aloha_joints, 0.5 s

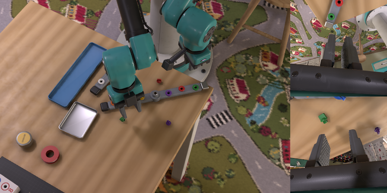R joints -14 62 66 -16 42 -10, 817 -59 68, 23 21 -95, -55 83 5, 38. L joints -18 47 86 -22 62 -24, 680 112 158, -8 4 -100, -82 -57 5, 15. Camera 1473 47 1301, -50 -5 -87, -13 99 2
[-0.307, 0.814, 1.493, -0.388, 1.074, -0.415, 0.16, -0.244, 1.088, 1.155, -0.281, 0.727, -0.180, 0.40]

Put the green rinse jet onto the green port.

[-0.225, 0.954, 1.097, 0.133, 1.338, -0.152, 0.16, -0.178, 1.061, 1.178, -0.089, 0.655, -0.713, 0.41]
